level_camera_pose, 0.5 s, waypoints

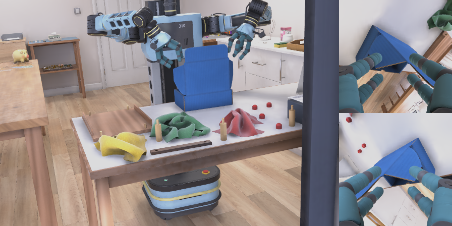R 2 262 1679, 53 84 9, -81 47 35, 40, tips 19 -28 131, 19 28 131, -19 28 131, -19 -28 131. L 272 262 1752, -50 84 -19, -52 -47 -71, 40, tips 19 28 131, 19 -28 131, -19 -28 131, -19 28 131. Base. Camera 491, -2 28 96, 100 7 0
R501565670553584509419547535040t500500500i500500500m500500500r500500500 L568565688450584481448453429040t500500500i500500500m500500500r500500500 B500500500

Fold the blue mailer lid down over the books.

R502578666568571519433550555040r500501500 L569578684432571482470450419040
